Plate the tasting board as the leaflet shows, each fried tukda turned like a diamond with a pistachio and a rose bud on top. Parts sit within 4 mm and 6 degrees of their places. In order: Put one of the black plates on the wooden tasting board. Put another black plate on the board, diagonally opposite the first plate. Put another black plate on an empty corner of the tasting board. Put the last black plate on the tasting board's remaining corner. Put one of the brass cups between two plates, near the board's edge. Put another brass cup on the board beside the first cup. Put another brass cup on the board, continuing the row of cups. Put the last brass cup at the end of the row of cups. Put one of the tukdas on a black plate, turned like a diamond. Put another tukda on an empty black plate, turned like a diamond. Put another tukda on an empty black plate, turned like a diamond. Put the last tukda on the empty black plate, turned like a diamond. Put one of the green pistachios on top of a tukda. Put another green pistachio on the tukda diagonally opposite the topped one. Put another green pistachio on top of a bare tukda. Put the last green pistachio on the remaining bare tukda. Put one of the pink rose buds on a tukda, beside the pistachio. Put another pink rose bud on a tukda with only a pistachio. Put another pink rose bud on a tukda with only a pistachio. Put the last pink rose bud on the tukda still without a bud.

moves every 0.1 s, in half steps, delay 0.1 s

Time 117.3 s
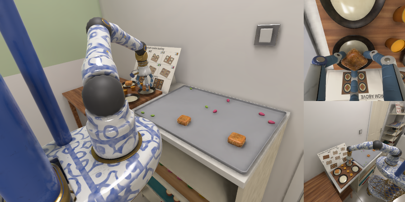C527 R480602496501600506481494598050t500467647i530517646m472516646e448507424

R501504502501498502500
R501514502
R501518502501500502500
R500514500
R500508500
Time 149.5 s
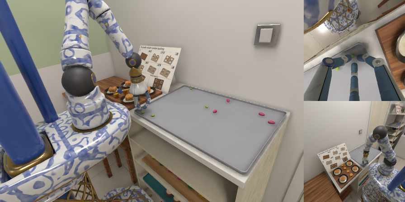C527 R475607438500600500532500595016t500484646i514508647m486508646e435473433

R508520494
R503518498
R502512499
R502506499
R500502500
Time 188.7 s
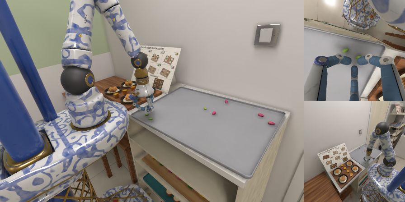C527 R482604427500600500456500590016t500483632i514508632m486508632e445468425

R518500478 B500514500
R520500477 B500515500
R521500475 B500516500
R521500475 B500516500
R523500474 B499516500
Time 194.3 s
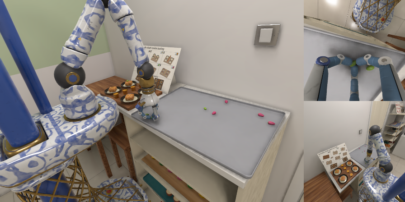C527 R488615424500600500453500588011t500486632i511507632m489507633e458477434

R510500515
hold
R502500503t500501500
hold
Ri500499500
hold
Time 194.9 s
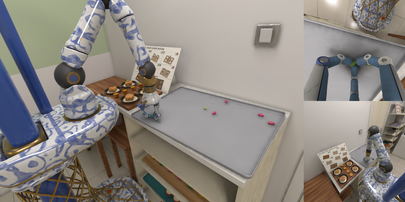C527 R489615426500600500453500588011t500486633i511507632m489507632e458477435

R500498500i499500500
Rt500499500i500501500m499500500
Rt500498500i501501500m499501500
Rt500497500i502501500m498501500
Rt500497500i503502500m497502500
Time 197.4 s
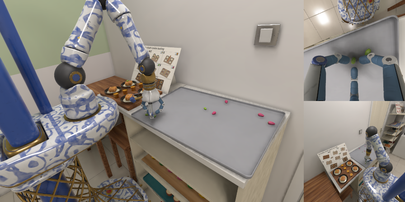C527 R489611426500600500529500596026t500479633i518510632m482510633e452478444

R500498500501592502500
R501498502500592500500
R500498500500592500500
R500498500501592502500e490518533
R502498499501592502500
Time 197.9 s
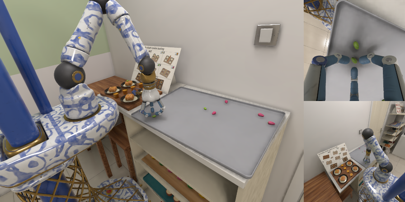C527 R489610426500600500591500542026t500479633i518510632m482510633e449482452

R503498500500592500500
R500498500500590500500e489518531
R500498500500590500500
R501498502500592500500
R503498500500592500500e493520526
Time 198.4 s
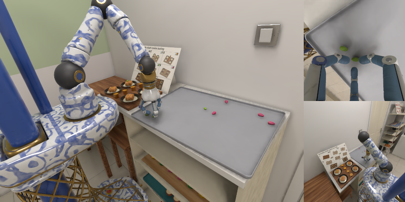C527 R489610426500600500591500460026t500479633i518510632m482510633e446487460

R502498499501592502500
R501498502501590502500e493522526
R503498500500580500500
R503500500500568500500
R503500500500552500500
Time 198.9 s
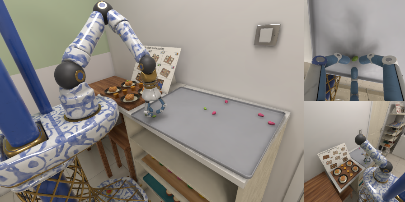C527 R490609426500600500536500407026t500479633i518510632m482510633e445492466

R500502500500536500500
R500500500500518500500
R500500500
hold
hold
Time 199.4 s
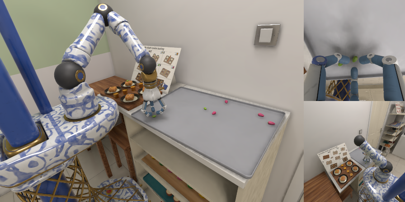C527 R490610426500600500514500401026t500479633i518510632m482510633e445493467

R496506495500492500500
R495514491500488500500e511508501
R498520494500490500500
R499520498
R500516500
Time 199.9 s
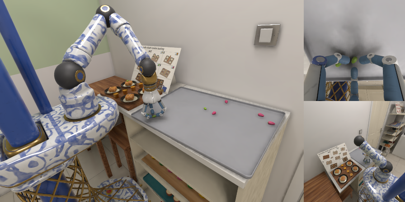C527 R490613425500600500521500402026t500479633i518510632m482510633e448495467

R500510500
hold
hold
R499500498
hold
R500500500t500504500i498499500m503499500
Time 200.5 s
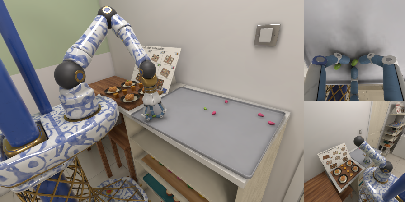C527 R490615425500600500521500402026t500479633i518510632m482510633e449496467

Rt500506500i496498500m504498500
Rm504498500
Rt500504500i496498500m504497500
Rt500504500i496498500m504497500
Rt500504500i496498500m504497500
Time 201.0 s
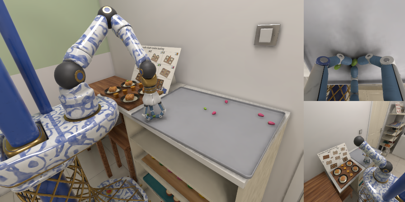C527 R490615425500600500521500402015t500486633i514508632m487508633e449496467

Rt500502500i498499500m504498500
Rt500501499i498499499m502499499
Rt500503497i496497496m504498496
Rt500504496i494496495m505497495
Rt500504497
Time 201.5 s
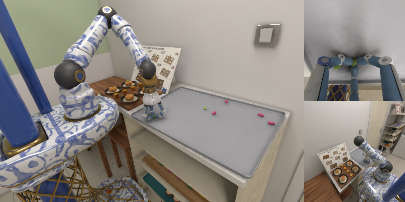C527 R490615425500600500521500402010t500488632i512507632m489506632e449496467

Ri495497497
Rt500503498m504498497
Rm504498498
hold
hold
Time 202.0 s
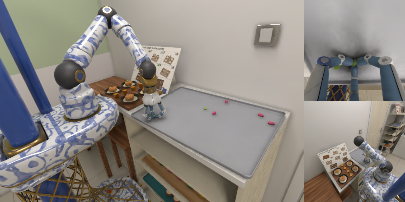C527 R490615425500600500521500402010t500488632i512507632m489506632e449496467

R500496500
R500492500
R500486500
R500480500500498500500
R497472502500490500500
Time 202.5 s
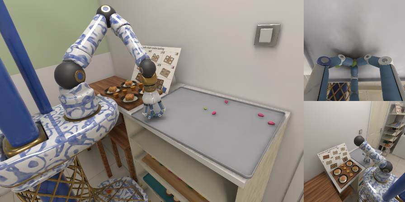C527 R490612425500600500521500402010t500488632i512507632m489506632e447494467

R493466508500476500500
R486460518500460500500
R480458529500444500500e446462489
R473462537498428501500e440460486
R469466542498416501500e441458477
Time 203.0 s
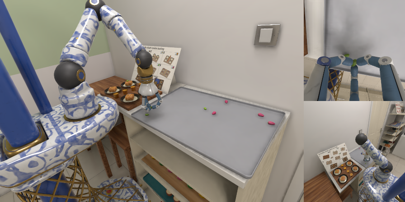C527 R485602431500600500559500419010t500488632i512507632m489506632e435484463

R471472544500410500500e446458471
R471478541500410500500e456462466
R471482541500410500500i496496497m504497497e463466466
R473486539500410500500
R471488538498412501500
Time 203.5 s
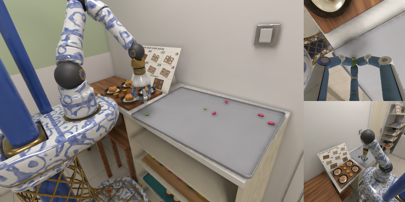C527 R478596442501600500599499490010t500488632i512507632m489506632e423474455

R471488538498410501500
R473490537501412502500
R474492538501412502500e488482466
R474492538500410500500e489486473
R473494539500410500500e492486473
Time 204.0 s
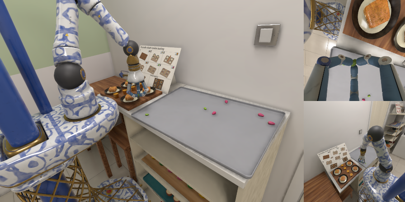C527 R470594452500600500575500567010t500487632i512507632m489506632e419468445

R471494538501410502500e496488475
R473496539501412502500
R469496542500412500500
R468498543500412500500
R466502547500410500500
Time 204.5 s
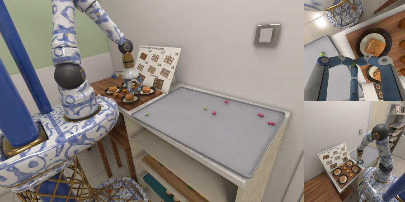C527 R462593463500600499502501600010t500487632i512507632m489506632e418466440

R464506551501412502500
R464512549501424502500
R468516543503436500500
R476522534503454500500e495512527
R483524524500470500500e498512530
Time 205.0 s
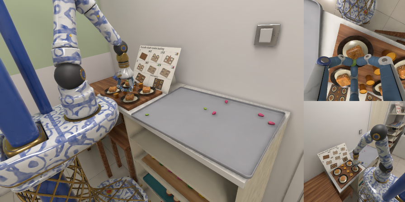C527 R454597474500600500440500580010t500487632i512507632m489506632e418468444

R490516510500484500500
R497506502
hold
hold
R500506500500496500500m503497498
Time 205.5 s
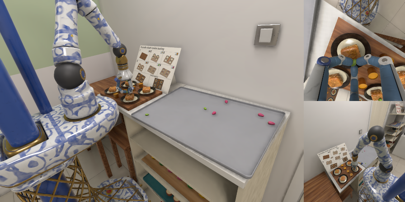C527 R453599476500600500435500576010t500487632i512507632m489506632e418469446

R497514500502492499500t500502499i497497498m502498499
R497516500i498498499m501498499
R500514500500498500500m501499499
R500512500t500501499i499498499
R500508500m501499499
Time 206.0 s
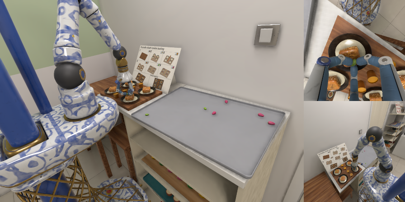C527 R452603476500600500432500573011t500487632i512507632m488506632e420470449

R500504500i499499499m501499500
hold
hold
hold
Rt500501500i500499500m500500499
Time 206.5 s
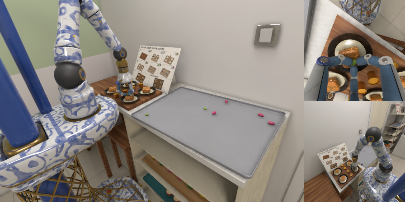C527 R452603476500600500432500573011t500487632i513507632m488506633e420471449

Rt500500501i500499500m500500499
Rt500499500i501500500m499501500
Rt500498499i502501499m498501500
Rt500497499i502502500m498501500
Rt500497500i503502500m497501500
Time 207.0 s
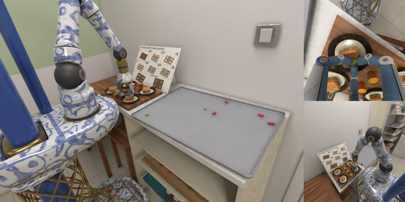C527 R452603476500600500432500573015t500484632i514508632m487507632e420471449

Rt500495500i503502500m495503500
Ri503502500m496503500
hold
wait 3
Rt500505500i496498500m504498500
hold
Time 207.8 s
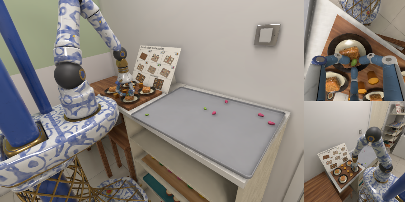C527 R452603476500600500432500573025t500480632i518510632m482510632e420471449

Rt500505500m504498500
Rt500504500i496498500m504498500
Rt500503500i496498500m504498500
Rt500503500i496498500m504498500
Rt500499500i501500500m504498500
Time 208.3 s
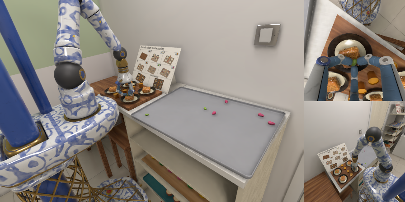C527 R452603476500600500432500573012t500486632i512507633m488507633e420471449

Rt500501499i498499498m502499498
Rt500503497i495497496m504498496
Rt500503498i496497497m502499497
hold
Ri497497498m501498499
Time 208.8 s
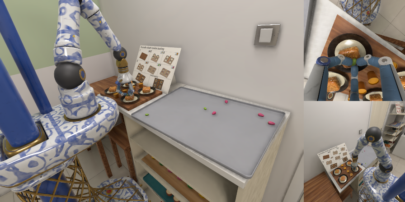C527 R452603476500600500432500573010t500487632i511507632m490506631e420471449

hold
Rt500503499
hold
R500498500i497496498m502498499
R500494500
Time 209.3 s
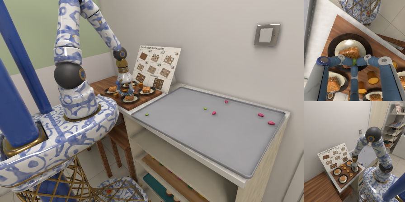C527 R452603476500600500432500573010t500487632i511507632m490506631e420471449

R500492500t500503498i497496497
hold
Ri497495497
hold
Rt500504498
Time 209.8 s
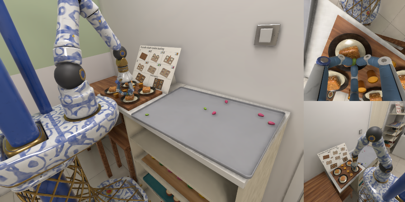C527 R452602476500600500432500573010t500486632i511507632m490506632e420470448

R500500500500506500500t500503498i497496497m501498499
R501500502500520500500i498496498m500499500
R501500502500528500500t500502499
R501500502500530500500i499497498m499499500
R500502503500524500500
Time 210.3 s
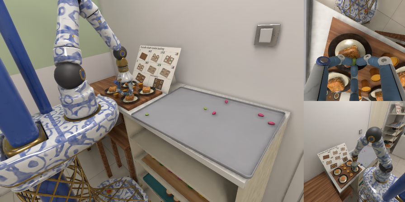C527 R453602476500600500446500584010t500486632i511507632m489506632e419471449

R501506502500512500500i499498499
R500508500
hold
R500502500500500500500m500500501
Rt500501499
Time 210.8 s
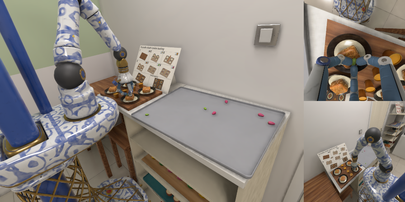C527 R453604477500600500450500587010t500486632i512507632m489506632e419471451

hold
Ri499499499
Rt500501500i499500500m500500499
Rt500499500i501501500m499500499
Rt500498500i502501500m498501500
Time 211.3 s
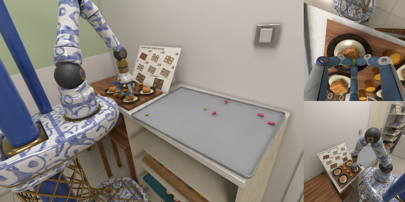C527 R453604477500600500450500587011t500486632i512507632m489506631e419471451

Rt500497500i503501500m497502500
Rt500497500i503501500m497502500
Rt500495500i504502500m495503500
Ri504502500m496503501
hold
